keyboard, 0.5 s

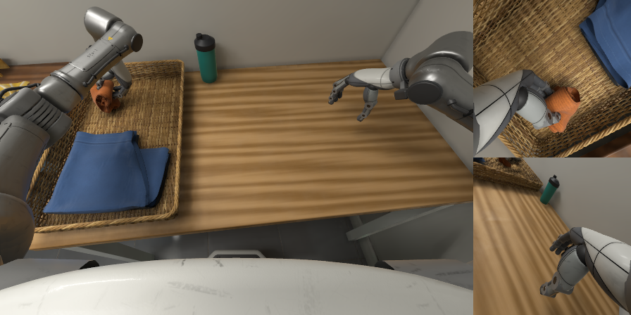R 326 437 442, 0 100 0, -58 0 81, 77, tips 11 4 134, 25 97 136, 6 98 135, -11 98 131. L -474 504 595, -80 59 -7, -59 -81 -5, 20, tips 15 -31 134, 25 -68 135, 6 -68 135, -11 -63 132. Base. Head 0 58. Camera 1361, 0 85 52, 100 0 0

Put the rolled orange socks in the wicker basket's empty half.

R> x1 L> d22 f9 w2 l2 x2
